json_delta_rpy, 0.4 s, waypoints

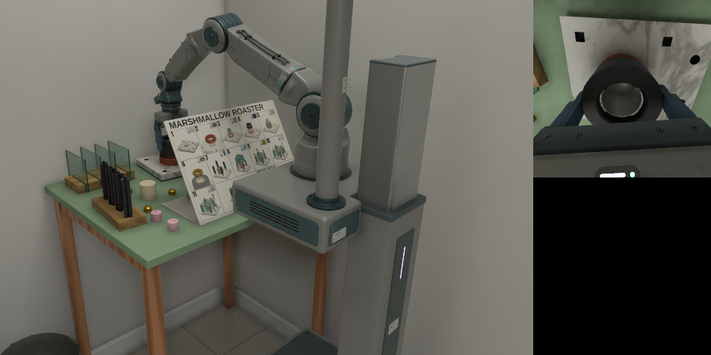R 703 25 90, 0 0 -100, 1 -100 0, 99. Base. Camera -675 960 617, 65 -67 -37, -71 -70 2

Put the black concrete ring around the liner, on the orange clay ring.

{"arm": {"position": {"x": -0.1, "y": 0.4, "z": -9.4}, "grip": 0.81}}
